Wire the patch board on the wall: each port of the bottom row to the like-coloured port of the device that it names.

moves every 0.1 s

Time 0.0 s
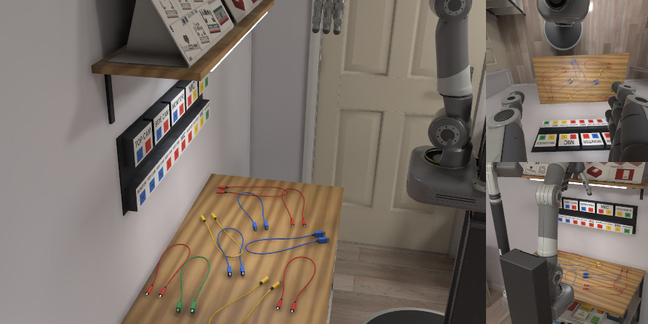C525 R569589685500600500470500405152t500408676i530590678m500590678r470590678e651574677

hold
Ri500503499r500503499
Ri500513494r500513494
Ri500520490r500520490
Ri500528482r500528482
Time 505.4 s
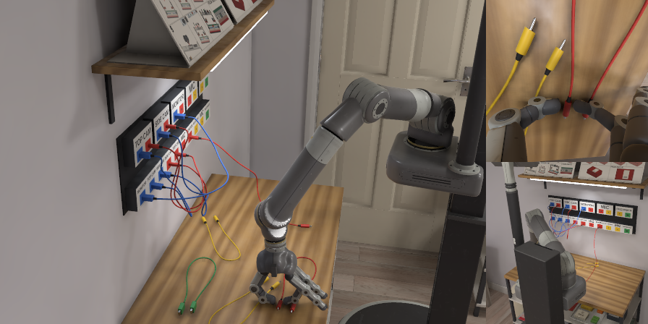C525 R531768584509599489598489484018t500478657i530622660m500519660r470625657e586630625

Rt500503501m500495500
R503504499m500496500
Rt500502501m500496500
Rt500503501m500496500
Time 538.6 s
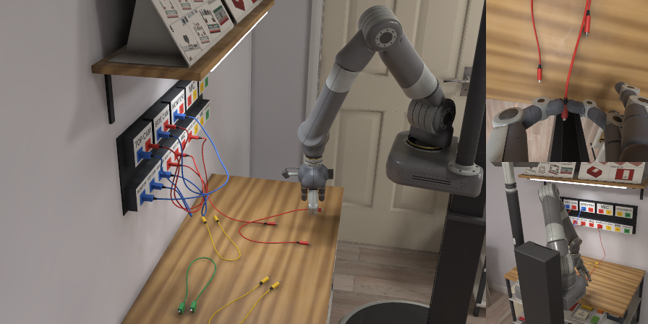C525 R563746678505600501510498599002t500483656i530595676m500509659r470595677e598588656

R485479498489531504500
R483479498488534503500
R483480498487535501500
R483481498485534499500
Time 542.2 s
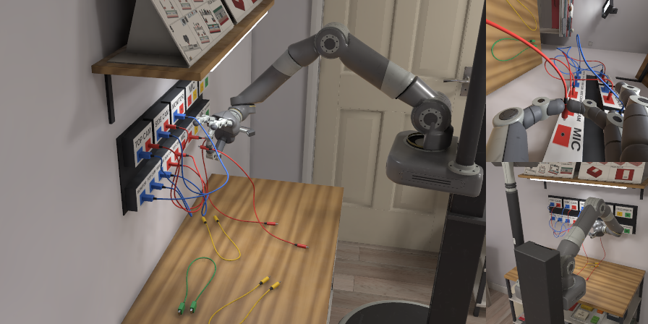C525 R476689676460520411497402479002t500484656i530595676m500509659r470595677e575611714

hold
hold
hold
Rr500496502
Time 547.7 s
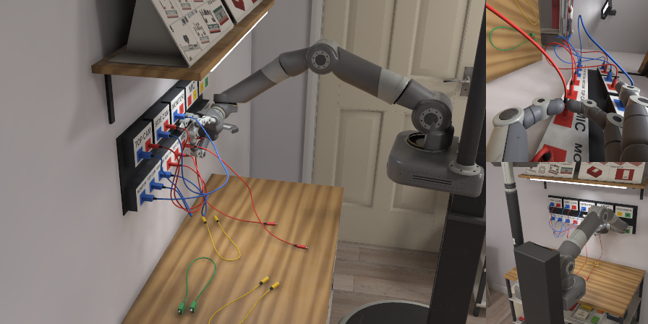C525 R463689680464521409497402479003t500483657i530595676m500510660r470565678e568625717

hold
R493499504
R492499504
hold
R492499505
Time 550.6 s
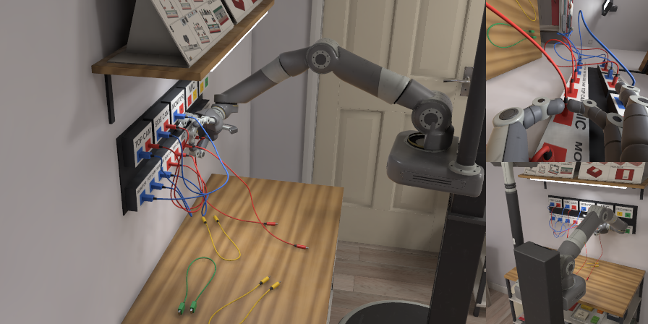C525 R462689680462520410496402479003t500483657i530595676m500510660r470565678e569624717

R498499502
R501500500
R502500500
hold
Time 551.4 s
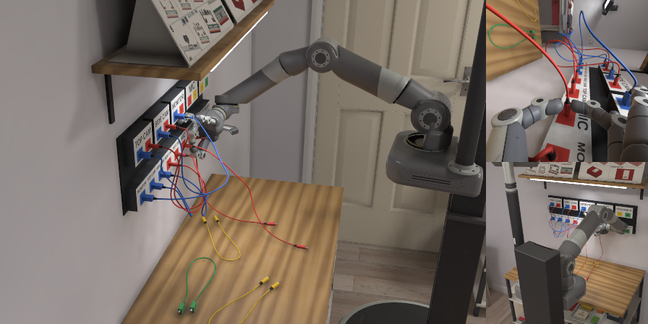C525 R462690680461521410495402479016t500479657i530621661m500519659r470598674e569623717

Rt500489502i500508493m500515500
Rt500494501m500503501r500529480
Rt500500499i500502498m500497501r500532477
Rt500503500i500503497m500494501r500535474
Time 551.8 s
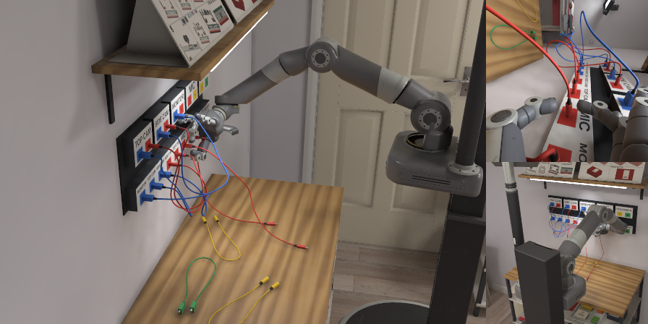C525 R462691680461522410495402479030t500472658i530622659m500526660r470600674e569623717

Rt500503500m500496500r500536471
Rr500537469
Rr500539466
Rr500539465
R500490502r500540462
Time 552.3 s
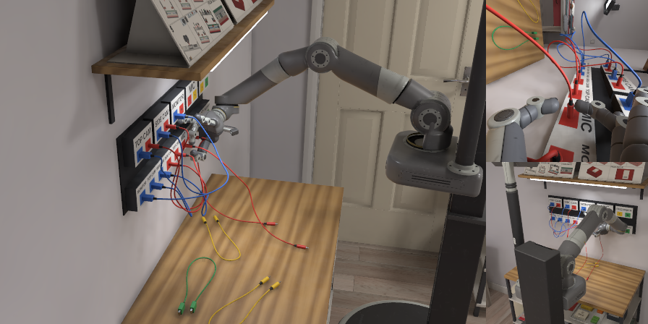C525 R463692680462522410494403478025t500475658i530622659m500523660r470603673e569623716

R502489506r500543459
R505487512r500544456
R512485515r500545453
R523484514r500547451
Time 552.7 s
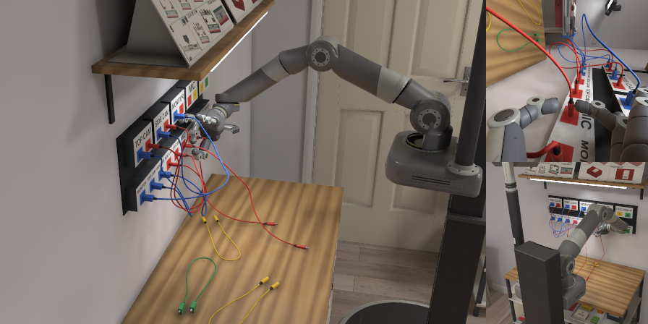C525 R464691683463525411492403477024t500475658i530622659m500523660r470603672e570621717

R535481510r500548449
R547478508r500546453
R553491506r500499501
R550493504498501500500r500492509
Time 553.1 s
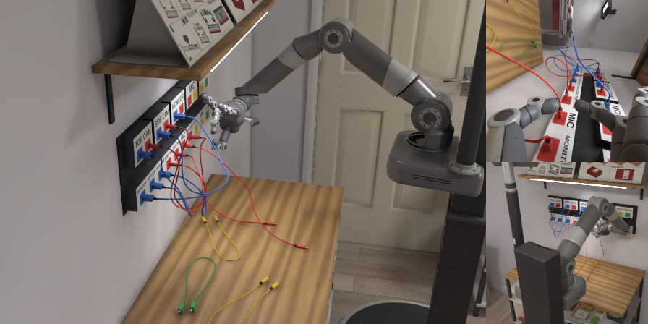C525 R482684686460521411496402479024t500475658i530622659m500523660r470636645e580606719

R547495506498505497500r500490511e526468496
R541499508497511494500
R527509508496518490500r500495505
R514519509495525485500
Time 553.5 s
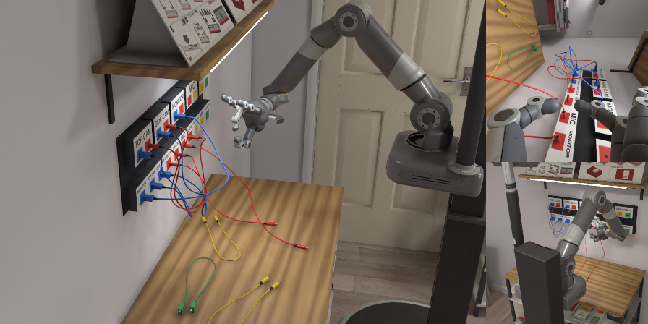C525 R497683689450521416487402483024t500475658i530622659m500523660r470627655e591593716

R507525510493530481500
R504530511492533479500r500499501
R505533511492534478500
R507535512492535477500
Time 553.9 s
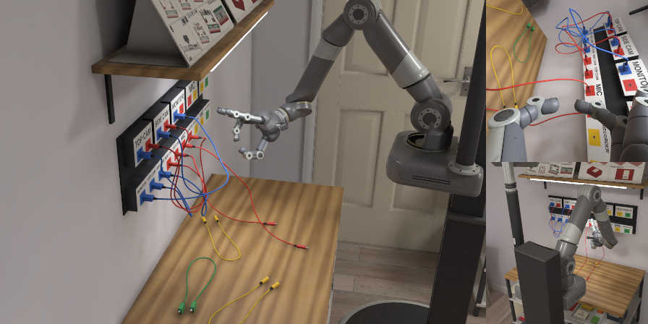C525 R500696695422534447454412512024t500475658i530622659m500523660r470625657e596586710

R510535512491535476500e508488474
R514536512491534475500e506490472
R517537511491534475500
R519537511492534474500
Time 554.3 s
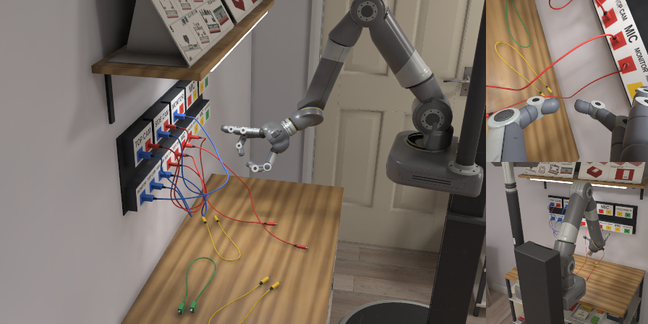C525 R505713701420558482442436551024t500475658i530622659m500523660r470625657e599582700

R523537509491534473500
R525536507491534473500
R527535505492533472500
R529534503492532471500
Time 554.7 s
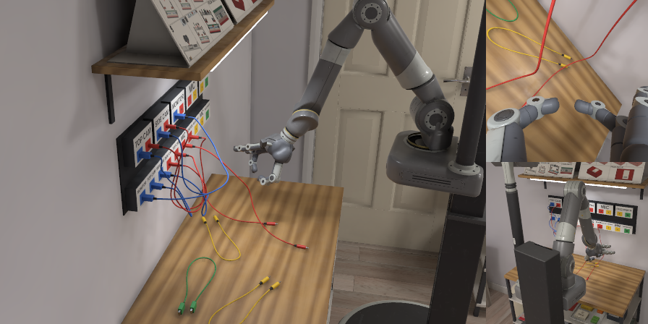C525 R517729705448585506458468585024t500475658i530622659m500523660r470625657e597582691

R529532500492531471500
R529529498493530471500
R524527494495526474500e474523488
R516524490496521479500e473525493
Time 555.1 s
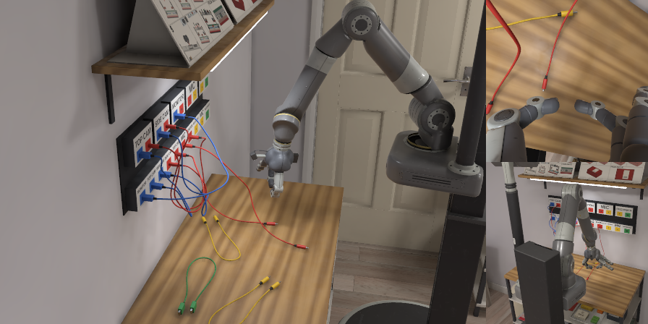C525 R531743704490599510491489599024t500475658i530622659m500523660r470625657e588590686

R505522488497514485500
R494519486498508491500
R488517484
R486515484500501499500
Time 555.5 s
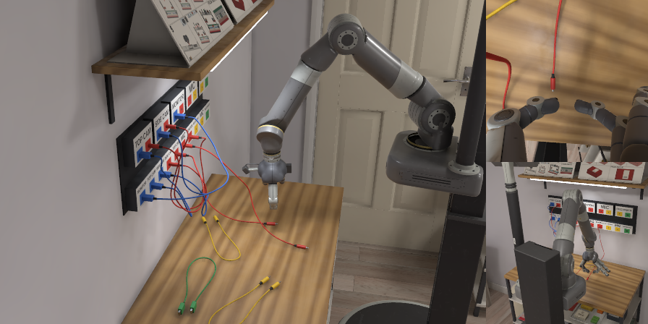C525 R530751698507600507504493600024t500475658i530622659m500523660r470625657e579600683

R488511488
R493506493
R497502497
hold
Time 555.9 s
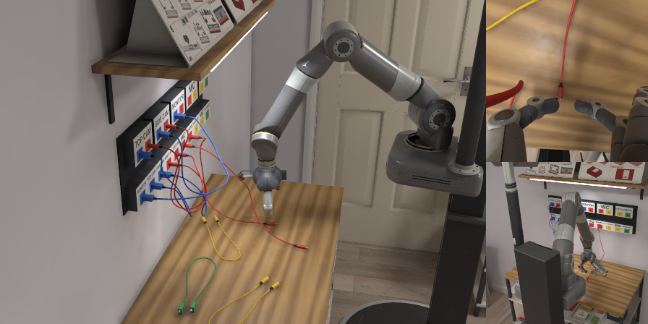C525 R527755694507600507505493600024t500475658i530622659m500523660r470625657e576603680

R499500500
hold
hold
hold
R500502500500500499500
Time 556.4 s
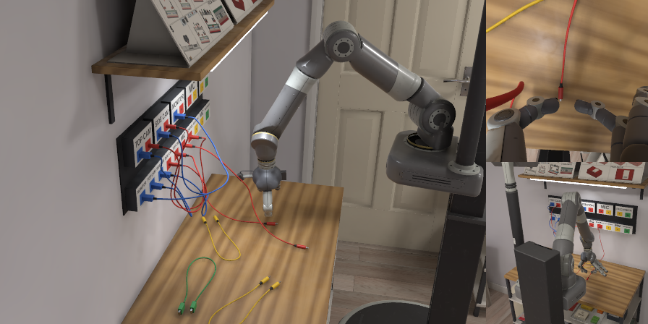C525 R527755694507600507505493600024t500475658i530622659m500523660r470625657e576603680

R500504499
R499509497500500498500
R499514495500500498500
R499518495500500498500
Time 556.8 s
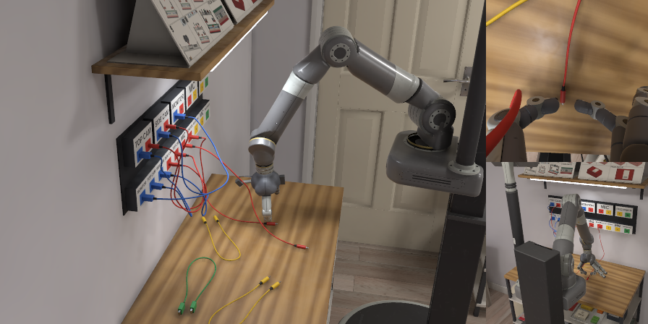C525 R526760693510599507505493600024t500475658i530622659m500523660r470625657e573607679

R499518496500501498500
R500517497
R500515499
R500512500
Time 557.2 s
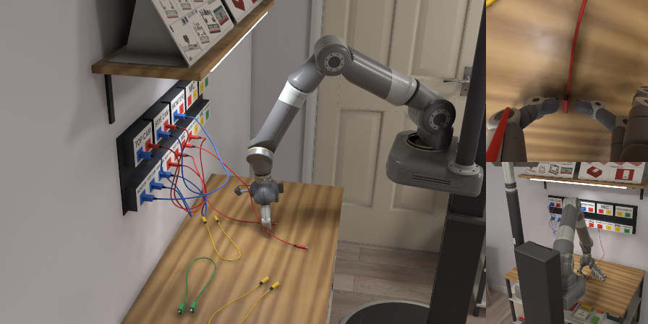C525 R526767692512599507505493600024t500475658i530622659m500523660r470625657e569614679

R500510500
R500507500
R500505501
R500504501
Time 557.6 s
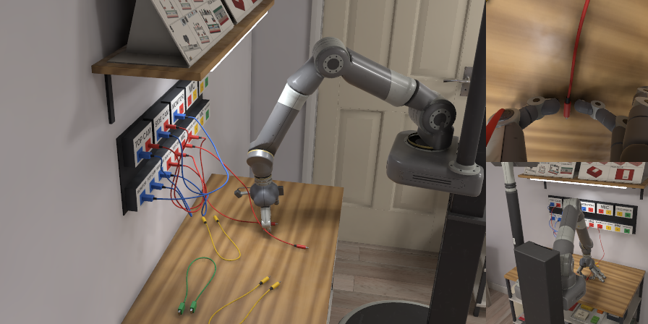C525 R526769691511599506505493600023t500476656i530622659m500523660r470625657e568615679

R500504501500500499500
hold
Rt500498503
R500503502501500500500
hold
Rt500501503i500502498m500496500
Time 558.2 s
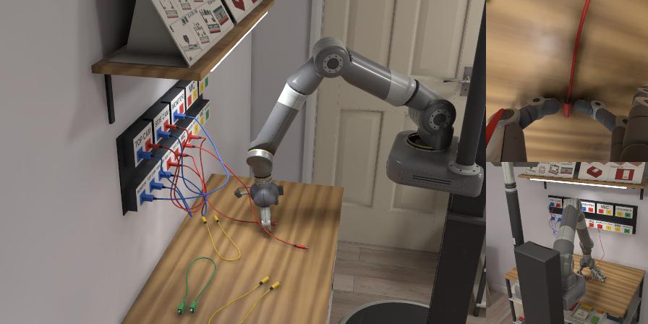C525 R526769692511599506505494600023t500476656i530622659m500523660r470625657e568615679

Rt500503502m500495500
R501504503
Rt500503501i500503497m500495500
Rm500495500
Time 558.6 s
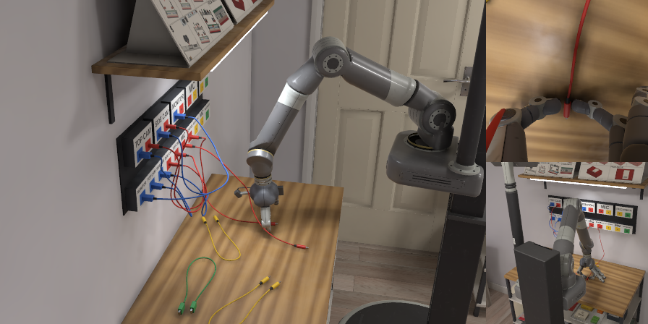C525 R526769692511599506505494600015t500479657i530621660m500518660r470625657e568615680

Rt500502501m500495500
Rt500497501m500495500
Rm500495500
R501503502m500495500
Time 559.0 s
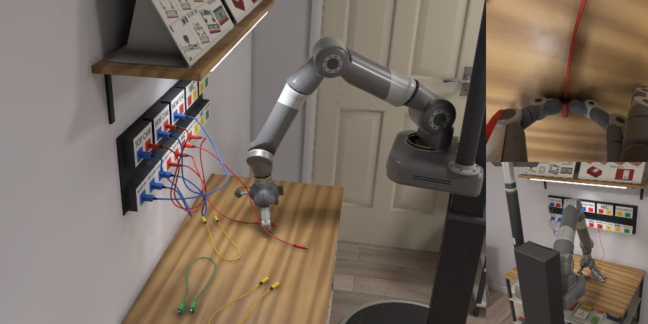C525 R526769692511599506505494600010t500479656i530621660m500512660r470625657e568615680

Rm500496501
R501501500m500496501
R501498500t500504500i500503497m500495497
R501494500t500512496i500500499m500484489r500496503
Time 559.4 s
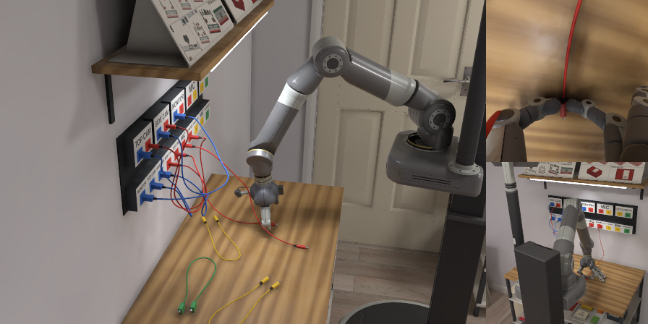C525 R526768692512599506505493600007t500477657i530621660m500508660r470625657e568615679

R500485500t500520490i500496503m500474480r500493506
R500478500t500519490i500494505r500492507
R501476500t500519490i500495504m500473480r500492506
R501478500i500496502m500472479r500492506
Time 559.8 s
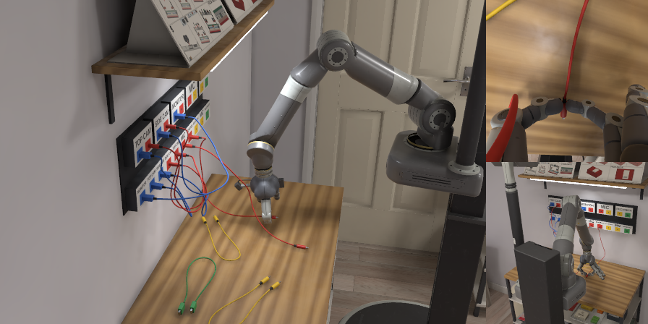C525 R527760692511599506505493600003t500482657i530613667m500508659r470617664e572609679

R500485500i500497502m500471478r500492506
R500492500t500519489i500497502m500470477r500492505
Ri500493504r500492505
Ri500494503r500496502
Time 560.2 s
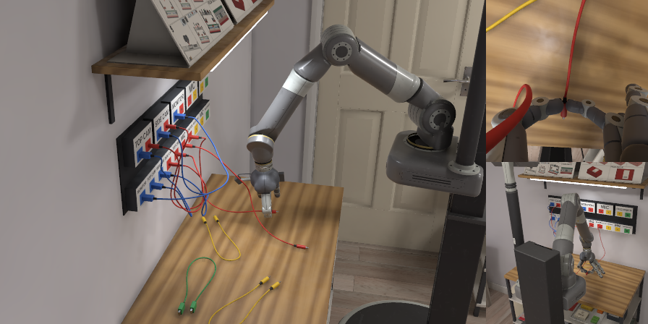C525 R526756692512599506505493600002t500482657i530609670m500508660r470606671e574606679

R500500500i500496503m500470476r500495503
Ri500495503r500495503
hold
R502498502i500500499
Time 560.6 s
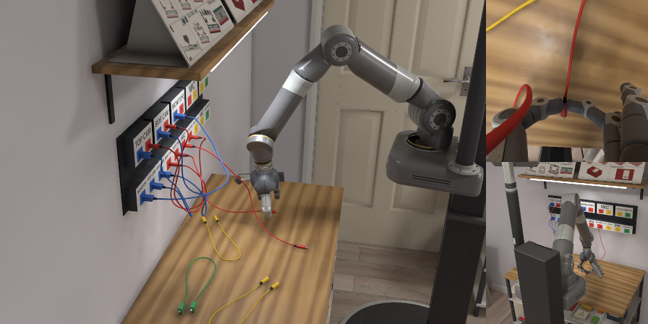C525 R526756692512599506505493600002t500482657i530601674m500508660r470601674e574606679

R505495504i500500499
R510487508501499501500i500499500r500499500
R513480512501496503500i500495502
R508473514503491508500i500494503r500499500
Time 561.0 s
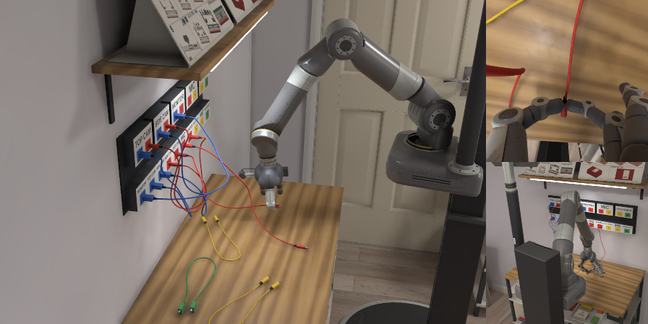C525 R530751695509599508502492600002t500482657i530600674m500508660r470600675e578600680

R500468515506486513500r500497501
R490463513509480518500
R481460510511476521500i500498501r500496501
R476456506511474522500
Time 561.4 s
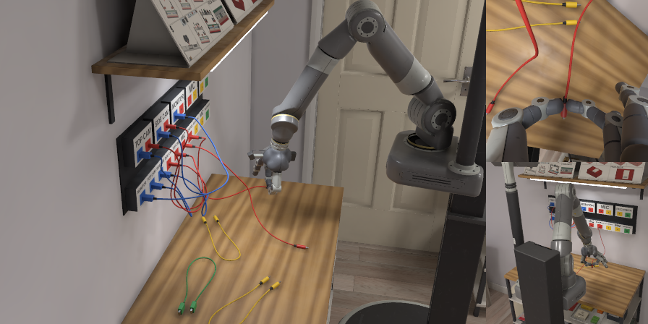C525 R526735702480596518478478595002t500482657i530596676m500508660r470596676e593586676

R474454502511473523500
R474453498511472522500
R475451493511471522500
R476451490510471521500
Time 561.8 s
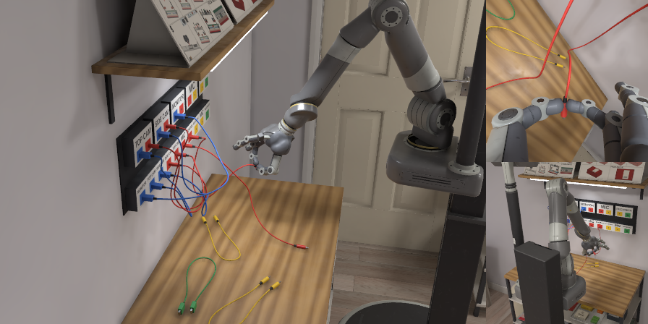C525 R514714701442580515452452574002t500482657i530595676m500508660r470595676e607577671

R477451487510471521500e521490501
R479452484510471520500
R482453480509470519500
R485454480509470518500
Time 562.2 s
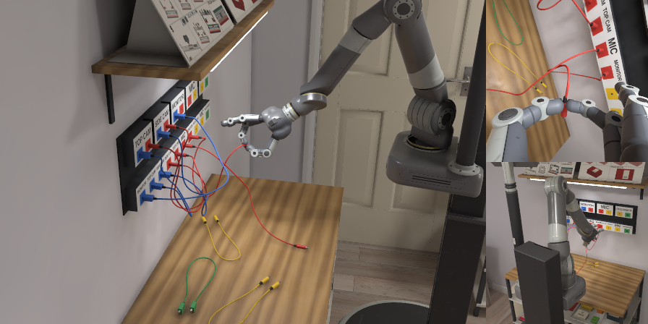C525 R504692693419559494444428541002t500482657i530595676m500508660r470595676e616573675

R487457479509469517500
R490460476509468516500e499499511
R493464475509468515500e494501508
R497467477508468514500e490503508
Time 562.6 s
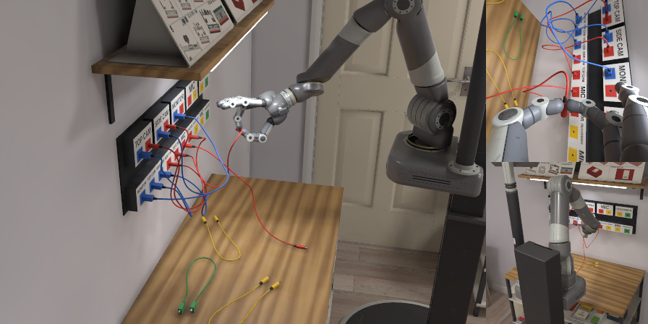C525 R500673681418542461453412504002t500482657i530595676m500508660r470595676e618571680

R500471479508467513500e486506508
R501475482508467511500e482508507
R502479484508468509500
R499484488508471508500
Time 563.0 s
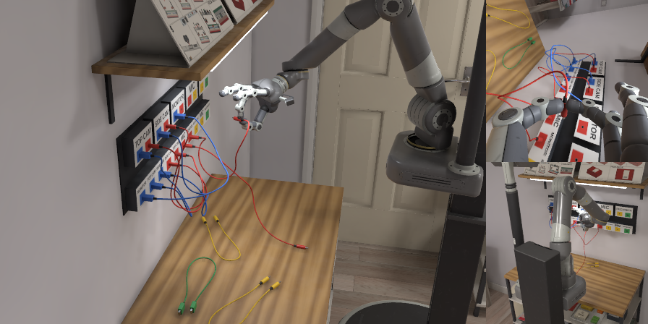C525 R502662672438537431474407473002t500482657i530595676m500508660r470595676e612574683

R494488494507474506500
R485493499505480504500
R476496503503487502500
R468498506501493501500
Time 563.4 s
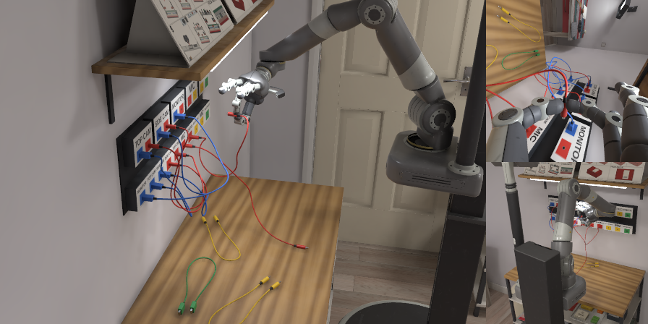C525 R496658671459540418491409460002t500482657i530595676m500508660r470595676e600581686

R464499508500497501500
R463500508e472522506
R466500507e476521505
R474500505e482516505
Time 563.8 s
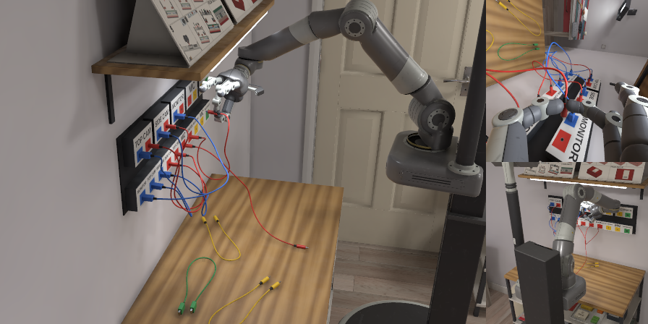C525 R481658674462540417493409459002t500482657i530595676m500508660r470595676e588590689

R482499504
R490499503
R495499501
hold
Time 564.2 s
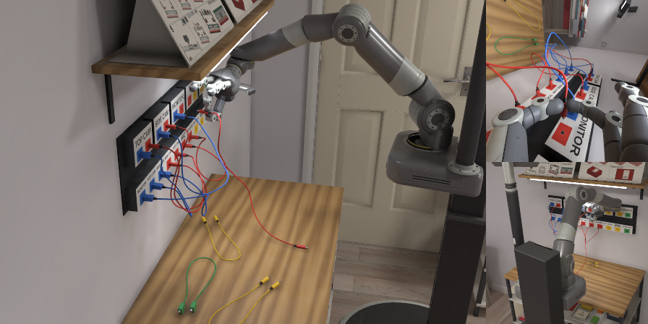C525 R475658675461540417493409460002t500482657i530595676m500508660r470595676e584593690

hold
hold
hold
hold
R498500501
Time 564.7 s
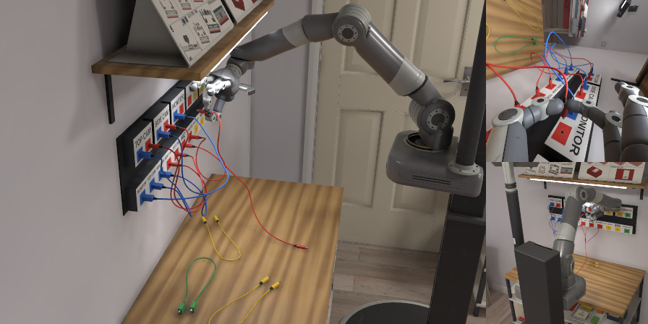C525 R475658675461540417493409460002t500482657i530595676m500508660r470595676e584593690

R496500501500499500500
R491501503
R486501504500498500500
R484500504
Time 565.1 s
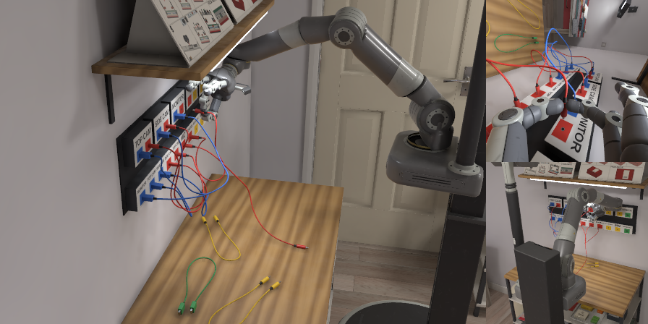C525 R472658676462540416493409459002t500482657i530595676m500508660r470595676e581597692

R484500504500499499500
R488500504
R491499502
R493499502
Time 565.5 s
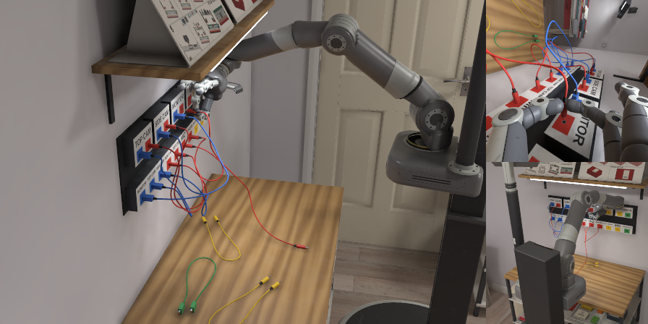C525 R466658677464541416493409459002t500482657i530595676m500508660r470595676e577602695

R493499502
R494500502
R495500502
R498498503t500518489m500469475
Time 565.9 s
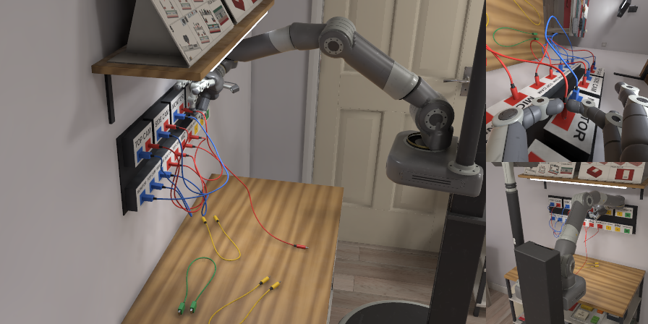C525 R463658678464540416493409459002t500482657i530595676m500508660r470595676e575604696

R499497505
R499498506
hold
hold
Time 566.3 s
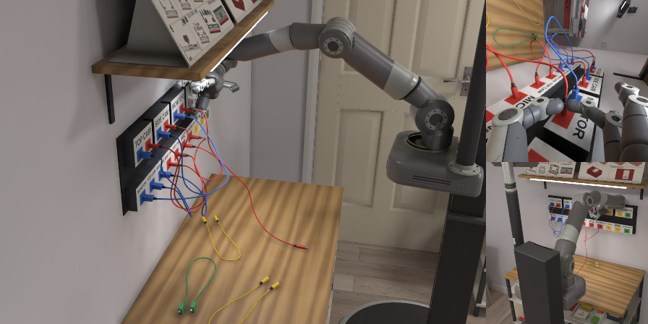C525 R464657679464540416493409459003t500482658i530595676m500508661r470595676e575605697

R498498504
hold
hold
R497499504
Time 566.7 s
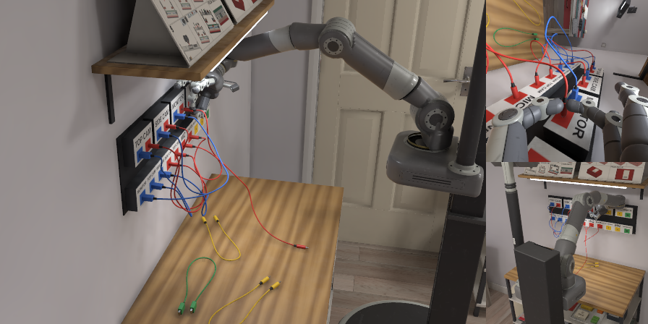C525 R463657679464540416493409459003t500482658i530595676m500508661r470595676e575605697

R496499504500501501500
R494499504
R492499505500502501500
R493499505
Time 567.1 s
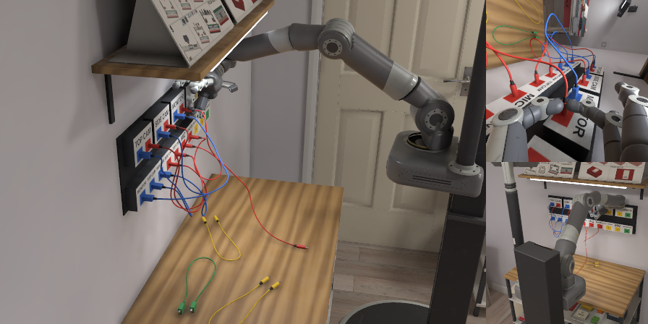C525 R462657679463540416493409459003t500482658i530595676m500508661r470595676e575606697

R494499505500502501500
hold
R497499504
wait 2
R496499504
hold
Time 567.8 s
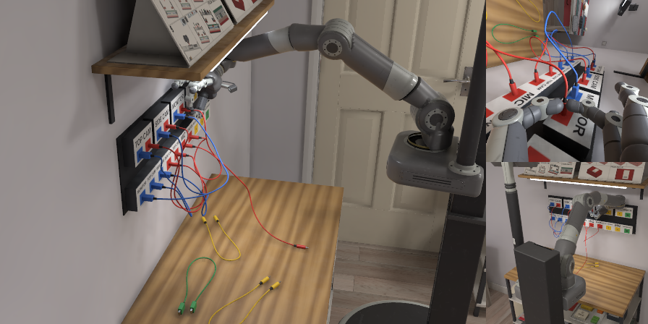C525 R461657679463540416494409459003t500482658i530595676m500508661r470595676e574606697

R495499505
hold
hold
R498499502
R502500500m500469473
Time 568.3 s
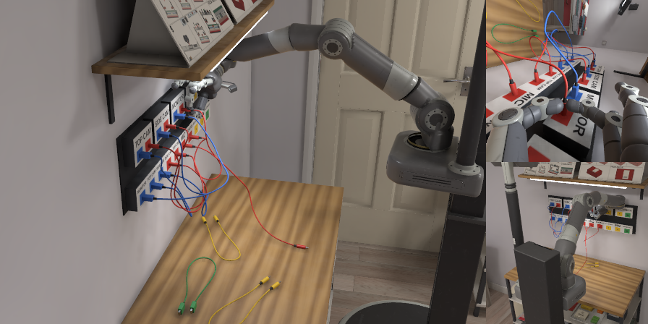C525 R461657679462540416493409459003t500482658i530595676m500508661r470595676e574606697

R502500500
hold
hold
Rt500510495m500482488
Rt500499500m500499500
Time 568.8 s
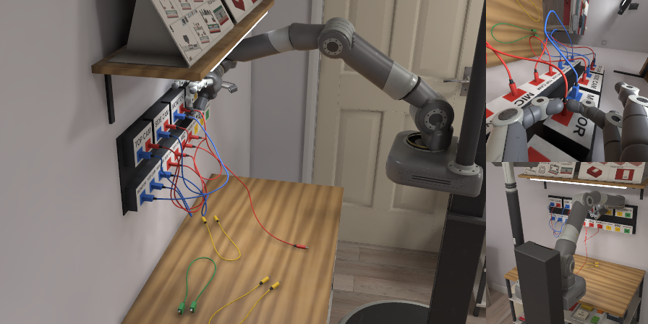C525 R462657679462540417494409459003t500482658i530595676m500508661r470595676e575605697

Rt500498500m500501500
Rt500497500m500503500
R501500499t500496499m500504499
Rt500493500i500508496m500512499r500509496
